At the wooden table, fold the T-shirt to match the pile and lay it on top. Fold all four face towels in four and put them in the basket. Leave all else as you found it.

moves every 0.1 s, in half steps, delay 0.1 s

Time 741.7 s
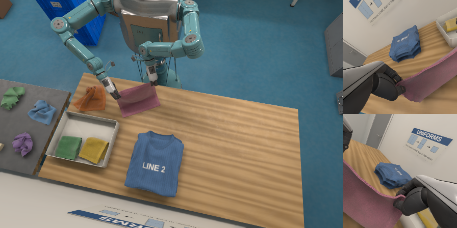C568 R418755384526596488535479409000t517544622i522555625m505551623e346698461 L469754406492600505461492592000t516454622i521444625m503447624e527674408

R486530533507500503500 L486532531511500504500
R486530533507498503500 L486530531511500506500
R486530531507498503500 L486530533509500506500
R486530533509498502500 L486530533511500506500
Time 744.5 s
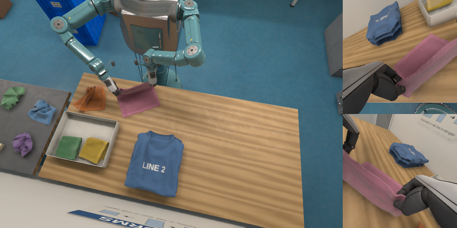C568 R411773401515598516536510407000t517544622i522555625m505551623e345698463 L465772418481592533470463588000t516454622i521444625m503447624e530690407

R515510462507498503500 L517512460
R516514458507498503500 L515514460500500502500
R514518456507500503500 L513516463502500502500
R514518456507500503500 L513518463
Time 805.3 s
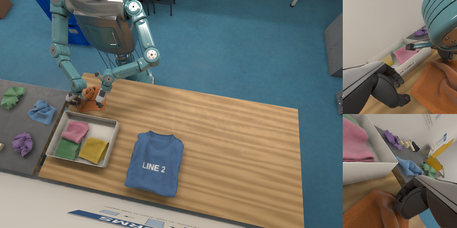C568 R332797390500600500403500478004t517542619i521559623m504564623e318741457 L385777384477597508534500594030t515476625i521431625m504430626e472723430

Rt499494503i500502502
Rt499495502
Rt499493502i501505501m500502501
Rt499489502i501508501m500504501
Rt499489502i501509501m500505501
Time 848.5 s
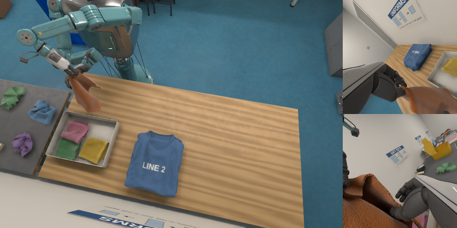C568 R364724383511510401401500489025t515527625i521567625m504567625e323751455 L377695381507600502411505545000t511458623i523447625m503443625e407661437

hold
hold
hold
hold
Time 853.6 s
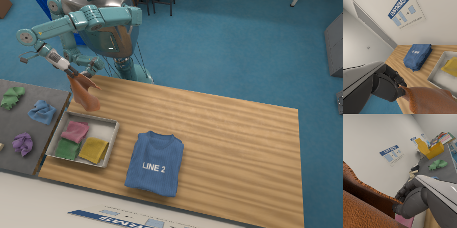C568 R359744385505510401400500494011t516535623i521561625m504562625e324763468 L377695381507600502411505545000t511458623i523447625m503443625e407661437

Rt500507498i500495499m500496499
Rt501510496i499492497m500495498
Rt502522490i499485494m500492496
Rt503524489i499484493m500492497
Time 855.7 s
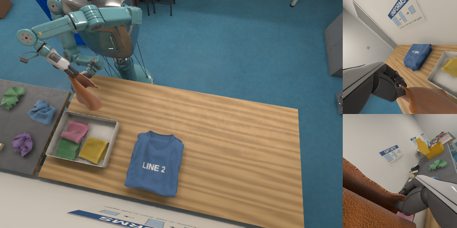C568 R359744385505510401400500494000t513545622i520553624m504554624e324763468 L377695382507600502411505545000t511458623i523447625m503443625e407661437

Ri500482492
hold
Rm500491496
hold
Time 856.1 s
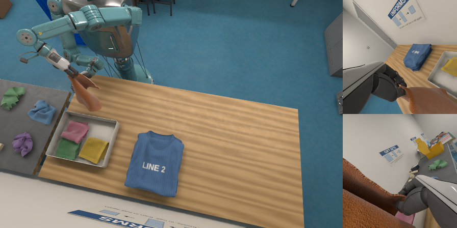C568 R359744385505510401400500495000t513545622i520553624m504554624e324763468 L377695381507600502411505545000t511458623i523447625m503443625e407661437

hold
Rt506525487
Rm502491496
hold
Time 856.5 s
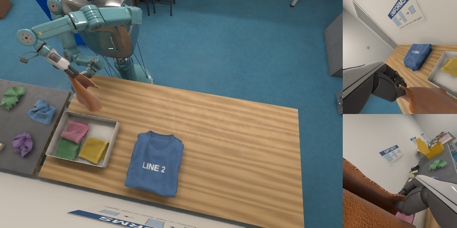C568 R359744385506510401400500494000t513545622i520553624m503554624e324763468 L377695381507600502411505545000t511458623i523447625m503443625e407661437

hold
hold
hold
hold
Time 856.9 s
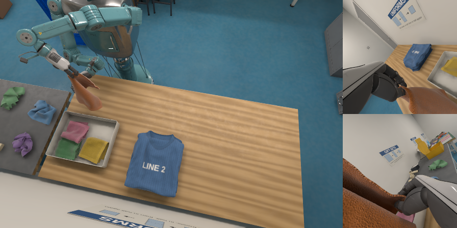C568 R359744385506510401400500494000t513545622i520553624m504554624e324763468 L377695381507600502411505545000t511458623i523447625m503443625e407661437

hold
hold
hold
hold
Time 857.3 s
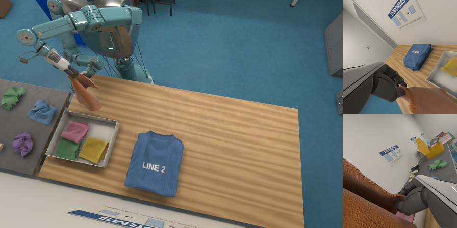C568 R359744385505510401400500494000t513545622i520553624m504554624e324763468 L377695381507600502411505545000t511458623i523447625m503443625e407661437

hold
hold
hold
hold
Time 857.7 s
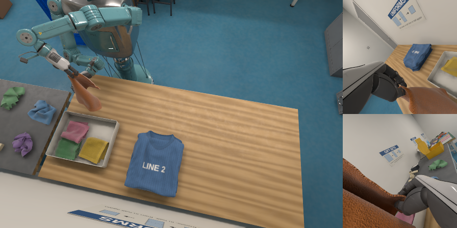C568 R359744385505510401400500494000t513545622i520553624m504554624e324763468 L377695381507600502411505545000t511458623i523447625m503443625e407661437

hold
hold
hold
hold
R496498501503496504500 L504500499500502500500
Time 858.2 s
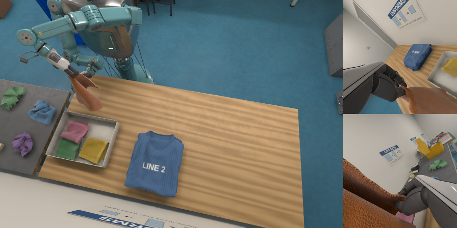C568 R359744385506510401400500494000t513545622i520553624m504554624e324763468 L377695381507600502411505545000t511458623i523447625m503443625e407661437

R495494503504492509500 L508500500498504500500
R491490504505486513500 L514500499496506501500
R489488504507482517500 L518500500496508501500e541480490
R487486505508480519500 L520502500496510499500e544484487
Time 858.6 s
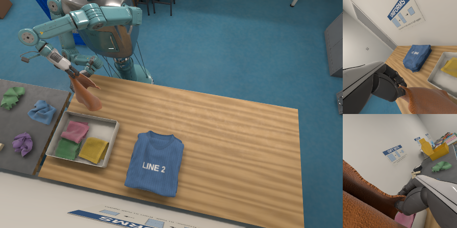C568 R358743386510513401401495489000t513545622i520553624m504554624e320763469 L378695381507600500412506547000t511458623i523447625m503443625e410658437

R487486505508478519500 L520502500496510499500e543484489
R487484505506478519500 L518502500496510499500e539486492
R486484503506480519500 L519504502496510499500e537488493
R488486500508480519500 L519506502498508498500e536490495
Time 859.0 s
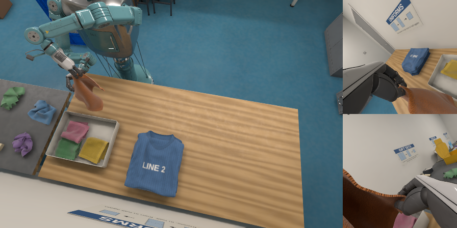C568 R356740387523521405405482473000t513545622i520553625m504554624e309762470 L382696381508600497416508554000t511458623i523447625m503443625e419654435

R488484500508480519500 L519506502496508501500
R488484502508480519500 L517506503496510501500
R488484502508480519500 L517506505496510499500
R489484498508480519500e448470494 L517508505496510499500
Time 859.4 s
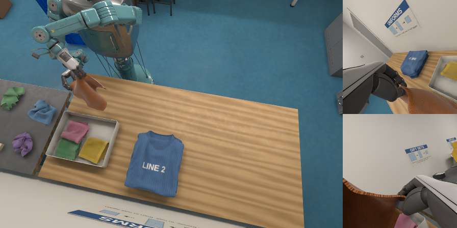C568 R354737387533530410414472459000t513545622i520553625m504554624e299758470 L386697382508599493420510559000t512458623i523447625m503443625e427652434

R487484498508478519500 L519510504498510498500
R489484498508478519500 L519512504498510498500
R489482496508480519500 L518512507496510499500
R489482496508480519500 L516514509496510499500
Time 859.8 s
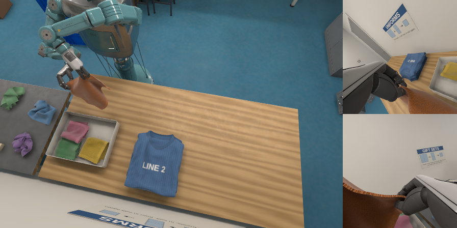C568 R352734387541540418426463444000t513545622i520553625m504554624e289751469 L390699383508599490425513565000t512458623i523447625m503443625e434650434

R491484496508480519500 L516516509496510499500
R493484495508480519500 L516516509496510501500
R495484495508480519500 L516516509496510501500
R497484495508478519500 L514516509496510499500m501512494
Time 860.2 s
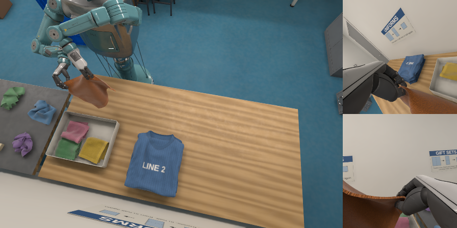C568 R350731387546551427440457432000t513545622i520553625m504554624e281743468 L394702384508599486430515570000t512458623i523447625m503444625e440649434

R496486493508478519500e468450494 L512518510496508499500
R496486491508480519500 L512520510496508499500
R496486491508480521500 L514522511496510499500
R498486490508480521500 L514522511496510499500
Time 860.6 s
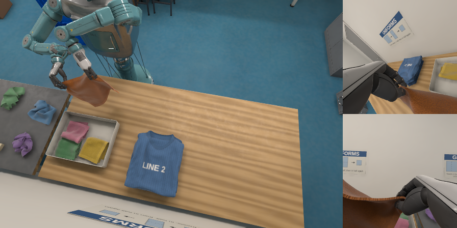C568 R349729385549561438458454422000t513545622i520553625m504554624e275734467 L396706386507598482435518574000t512458623i523447625m502444625e445649434

R498486490508480519500 L511524514498510498500e517496505
R498488490508478519500 L509524515498510498500
R496488491508478519500 L507524515496510501500
R498488490508480519500i499481491 L507524513496510499500
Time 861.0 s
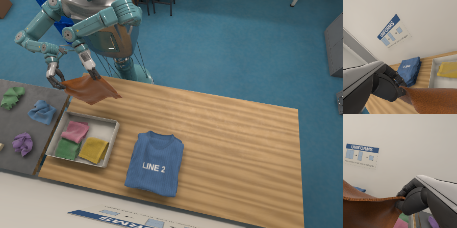C568 R349726384548572449477454414000t513545622i520553625m504554624e271725465 L399711389507598479441521578000t512458623i523447625m502444625e449649435

R500488490508480519500 L505526515496510499500
R502488487508480519500 L505526515496510499500
R504488487508480519500 L503526516496510501500
R506490489508480519500i496482491 L503526516496510501500
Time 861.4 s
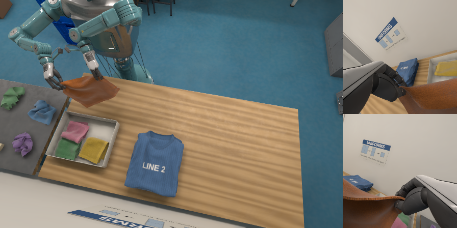C568 R349724382544581460496457410000t515545622i524552625m504555625e270716463 L400716392506597475447524582000t512458623i523446625m502444625e451649434

R508490488508480519500 L503526516498510498500
R509490486508480519500e513458481 L501526516498510498500
R511490486507480517500 L501526516496510499500
R512492487507482517500 L501524516496508499500
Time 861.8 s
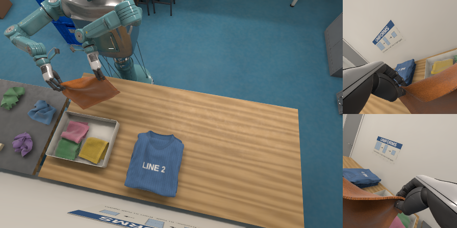C568 R350723380537588471515463408000t514545622i521553625m504555624e272708459 L400722395504596472454526585000t512458623i523446625m502444625e452651433

R510494490507484515500 L501522514498508500500
R507494493504488511500 L500518510498506500500
R505496495502492508500 L501512506498504500500
R504498497501494504500
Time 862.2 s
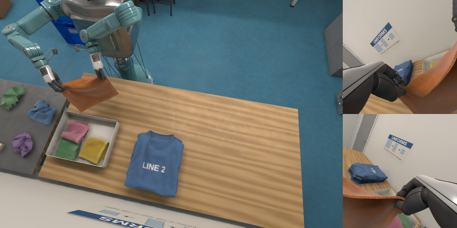C568 R352721378530593479530470409000t514545622i521553625m504555624e276703455 L401727398503595470459529586000t512458623i523446625m502444625e451652432

R500500498 L500502502
hold
L500500500
hold
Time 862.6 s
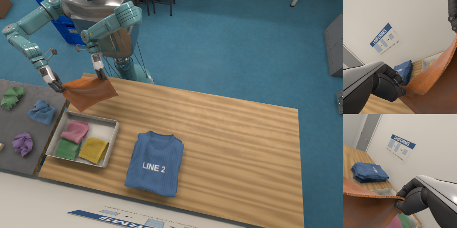C568 R352721377529594480533471410000t514545622i521553625m504555624e277702455 L401728398502595469459529587000t512458623i523446625m502444625e451652432

hold
hold
hold
hold
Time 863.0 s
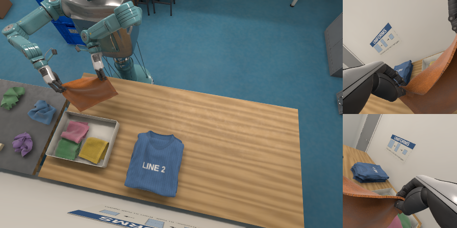C568 R352721377529594480532471410000t514545622i521553625m504555624e277702455 L401727398502595469459529587000t512458623i523446625m502444625e451652432

hold
hold
hold
hold
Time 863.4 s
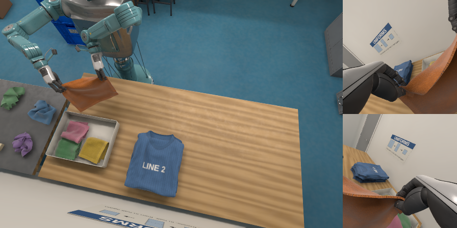C568 R352721377529594480532471410000t514545622i521553625m504555624e277702455 L401727398502595469459529587000t512458623i523446625m502444625e451652432

hold
hold
hold
hold
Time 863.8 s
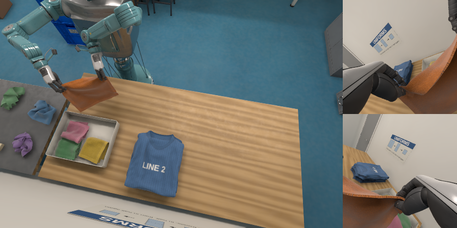C568 R352721377529594480532471410000t514545622i521553625m504555624e277702455 L401727398502595469459529587000t512458623i523446625m502444625e451652432

hold
hold
hold
R500510500 L500512500e494500499
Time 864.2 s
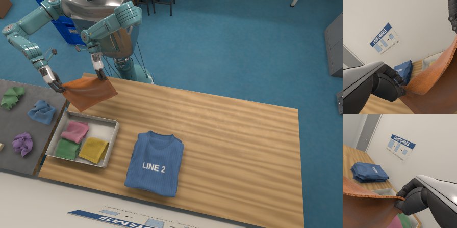C568 R352721377529594480532471410000t514545622i521553625m504555624e277702455 L401727398502595469459529587000t512458623i523446625m502444625e451652432

R500522502 L500524500502500500500
R499536504 L500538502506502501500
R499542504 L498546502507502503500
R499544506 L499550504507502503500
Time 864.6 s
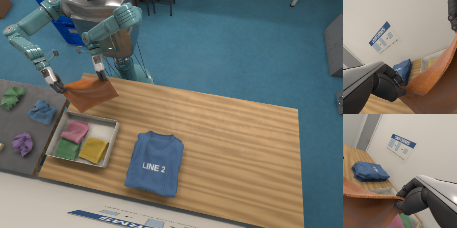C568 R352725378529594480532471410000t514545622i521553625m504555624e276705455 L401732399502596471459527587000t512458623i523446625m502444625e450654430

R498542511 L499548506509500502500
R496540513 L498542511509500504500
R497538515502500502500 L496538513509502504500
R492536522 L494536520511502506500e508538478
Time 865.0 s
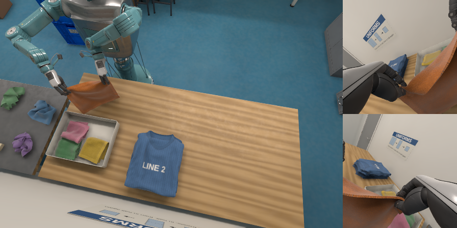C568 R352734380529594480532471410000t514545622i521553625m504555624e275710457 L400742400500597477459521589000t512458623i523446625m502444625e449659426

R487532529 L491534526513502506500e508538478
R485532536502500502500 L486532533513502506500e497526484
R483530538 L483528538513502506500
R481530540502500502500 L483528538513502506500
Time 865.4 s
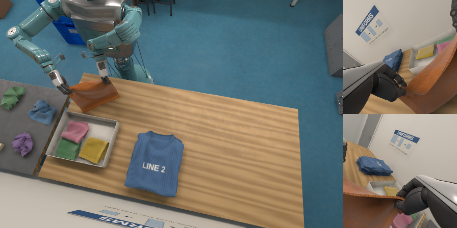C568 R350741385528594481533472410000t514545622i521553625m504555624e271713462 L398750406495599485460512591000t512458623i523446625m502444625e449666422

R483530540504498501500e475504529 L485530538513502506500
R485530536504498501500e479502527 L485532536513500506500m502511495
R484530534506498501500 L484532534513500506500
R484532534507498503500 L486532533511502504500
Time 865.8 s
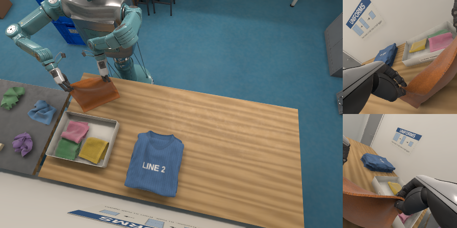C568 R346748394528595483533474409000t514545622i521553625m504555624e266715468 L394756414491600495461501592000t512458623i523446625m503444625e446670420

R486532533507498503500 L488532533511502504500t506471485
R486532533507498503500 L486534533511502504500
R486532533507498503500 L486532531511500504500
R486532533507500503500 L486532531511500504500e486534489
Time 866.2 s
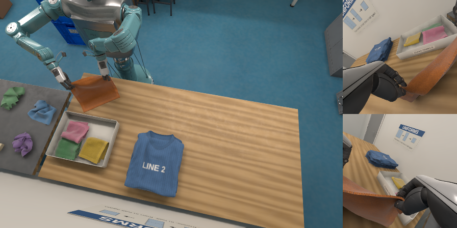C568 R343755401526596488535479409000t514545622i521553625m504555624e263716473 L391763421488599503462493592000t512458623i523447625m503444625e442676417

R486532533507500503500 L486532531511502506500e497550486
R486532533509498504500 L486532533511502506500e494550489
R486530533509498504500 L488532533511502506500e496550491
R485532536509498504500 L486532533511502506500e500556490
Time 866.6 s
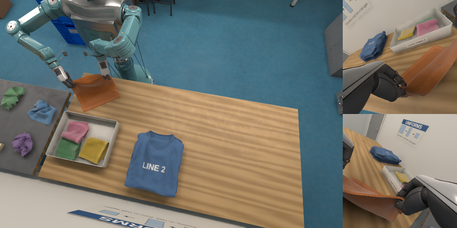C568 R340762408524597493536485408000t514546622i521553625m504555624e261717478 L388770429485598511463484591000t512458623i523447625m503444625e440684415

R484532534511498504500 L486530533513500506500e500552492
R486528533511496504500 L486530533513500506500
R487528535511496504500 L487530535513502506500e497544496
R486526531509498504500 L488528531511502506500e500554500
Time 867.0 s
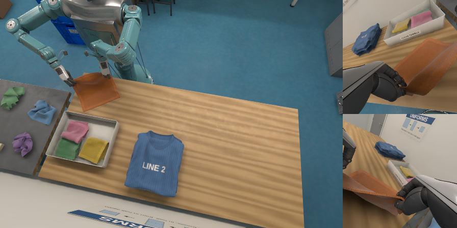C568 R336768416521598500538492408000t514546622i521553625m504555624e258718482 L385776436481596520464474590000t512458623i523447625m503445625e440695413

R489522527509498504500 L489524525509502504500e502546500
R492516520507498505500 L492518520509502504500
R493512514505500503500 L493512516
R497506507
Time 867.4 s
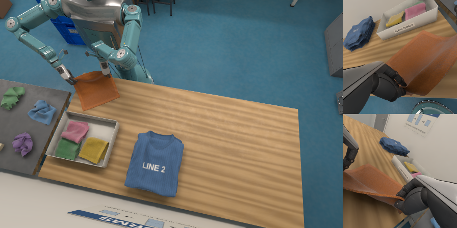C568 R334773422518598507539499408000t514546622i521553625m504555624e257718485 L382781442478594527466467588000t512458623i523447625m503445625e440704413

R500502502502500500500
R500500500
hold
hold
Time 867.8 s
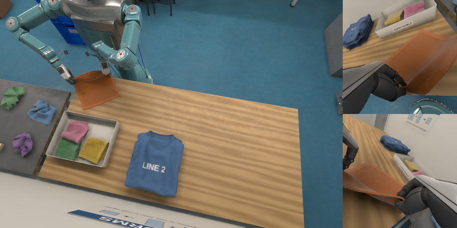C568 R333774423518598508539500408000t514546622i521553625m504555624e257718486 L382782443478593528467466588000t512458623i523447625m503445625e439704413

hold
R502498491502498502500 L498492500502498500500
R506496480505496503500 L494486501
R510496467509494504500 L492480502504498501500
R512496459511492506500 L494480501505496503500
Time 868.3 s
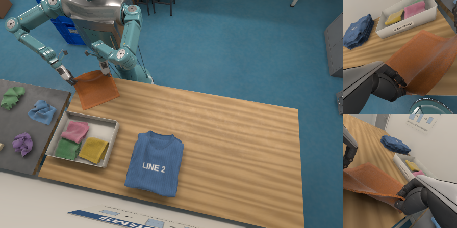C568 R334773421517598510540502408000t514546622i521553625m504555624e258718483 L381780443478593528466465587000t512458623i523447625m503445625e439704413

R514498456511494504500 L500486498
R516500458509496504500 L504496491504498501500
R517506460509498504500 L510504478504500501500
R518510458507498505500 L517510464
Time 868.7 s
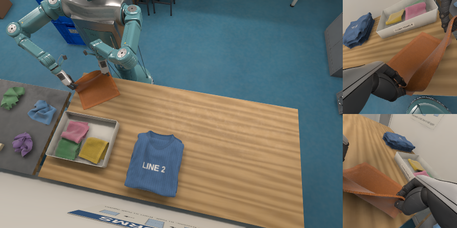C568 R337773413513597518544511411000t514546622i521553625m504555624e264718472 L381778443476592531464462586000t512458623i523447625m503445625e441702413

R519516460507498505500 L522514455502500502500
R519518462507498503500e535500458 L523516451504500501500
R517520464507498503500 L521516453
R517520464507500503500 L519516460502502502500
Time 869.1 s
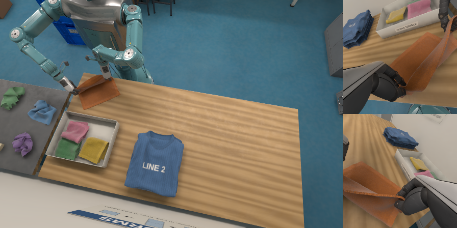C568 R340776404510596524545517412000t514546622i521553625m504555624e271719463 L385780434475591533465460585000t512458623i523447625m503445625e451703413

R516524466507500503500 L515520464502502502500e529498502
R516526466505498505500i498481490 L516522468502500502500
R514530469505498505500 L515522471502500502500
R515532471507498503500 L515524471505500503500
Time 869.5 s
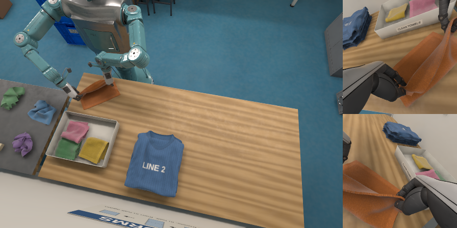C568 R344781397508595529545523414000t514546622i521553625m504555625e279720456 L389784426475590535466458584000t512458623i523447625m503445625e457703414

R513532471507498503500 L513526471505500503500
R513532471505498503500m500489495 L513524471504500501500
R511530475505500503500 L511522475504500501500
R510526478505500503500 L510518480505500503500
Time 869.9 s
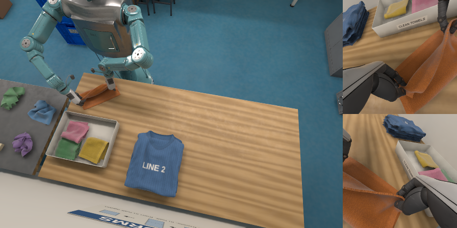C568 R347788391505594534546528416000t514546622i523553625m504555625e288723450 L391789420473589538467455583000t512458623i523447625m503445625e462705415

R507520482505500503500 L507514484
R506514489 L506510489
hold
hold
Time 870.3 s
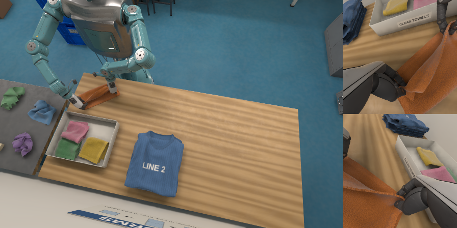C568 R348792388504593537545532417000t514546622i523553625m503555625e295725447 L393793416472587540468452582000t512458623i523447625m503445625e464707416

hold
L500500498
L500500498502500500500
Rt504522490i497483492m502491496 Lt506473487i496517492m502509495
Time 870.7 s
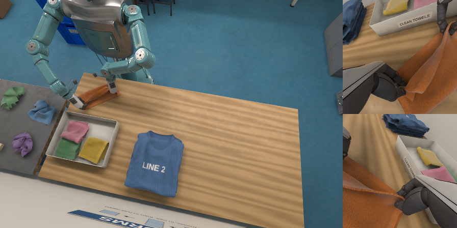C568 R348792387504593537545531417000t514546622i523553625m503555625e295725447 L393793416472587540467452582000t512458623i523447625m503445625e464707416

Rt503509496i498492496m501496498 Lt504486494i497508496m501505497
Rt502495501i499502499m501501500 Lt503501500i497499500m501499500
Rt501489502i499505500m500503500 Lt501506501i495494501m500498500
Rt502488503i499504500m501503501 Lt503506501i497495500m500498500
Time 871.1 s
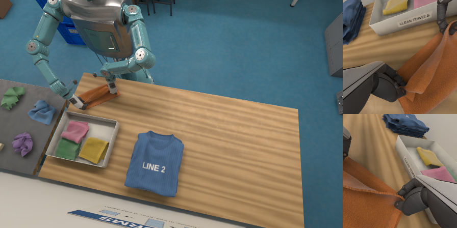C568 R348792387504593537545531417000t514543622i522556625m504556625e295725447 L393793416472587540467452581001t513460624i523445625m504443625e464707416

Rt502490502i499503500 Lt503505501i498496500
Rt501497501i500501500m500501500 Lm500499500
Lt500501500i500500501
Rt500498500i500503500m500504500 Lt499503500i501497500m500496500
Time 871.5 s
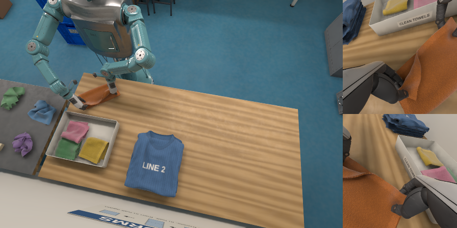C568 R348792387504593537545531417010t516533625i521559625m504559625e295725447 L393793416472587540467452581010t516466625i520440625m504441625e464707416

hold
hold
hold
Rt500496500i500505501m500504500 Lt500504500i500496500m500496500
Li500496500
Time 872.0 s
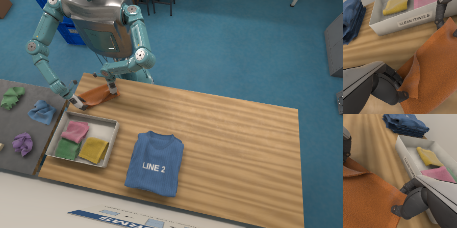C568 R348792387504593537545531417016t516531625i521562625m504563626e295725447 L393793416472587540467452581016t515469625i521438625m504438625e464707416

Ri500504500
hold
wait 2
Rt500496500i500504500m500504500 Lt500504500i500496500m500496500
hold
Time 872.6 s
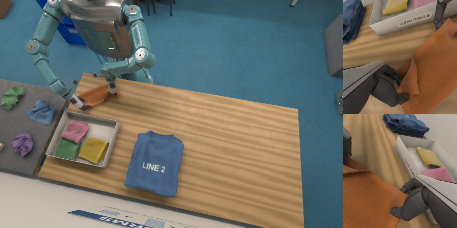C568 R348792387504593537545531417024t515528625i521567625m504566626e295725447 L393793416472587540467452581023t515472625i521434625m504434625e464707416

Rt500496500
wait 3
Rt500496500i500504500m500504500 Lt500505500i500496500m500496500
hold
Lm500496500
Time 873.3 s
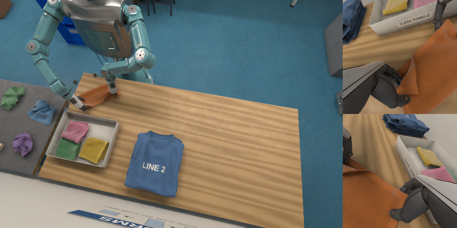C568 R348792387504593537545531417035t515522624i521572625m504572626e295725447 L393793416472587540467452581034t515478625i521428625m504428625e464707416

Rt500498500
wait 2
R500498498 L500498500498500500500t501504500i500496500m500496500
R502492498 L500494500496500499500
R503482495 L500492500493500497500i500496500m500496500
